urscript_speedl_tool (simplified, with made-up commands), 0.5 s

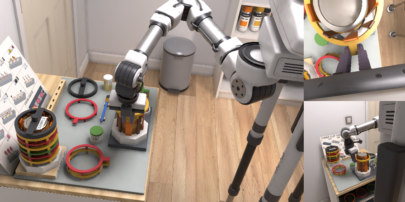R -13 837 896, 2 98 21, 100 0 -9, 15. Base. Camera 1005, 5 64 76, 100 -8 0

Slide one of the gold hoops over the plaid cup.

speedl(in_tool([-0.031, -0.001, 0.136, 0.00, 0.00, 0.00]), a=5)
rq_move(255)
set_base([0.000, 0.000, 0.000])
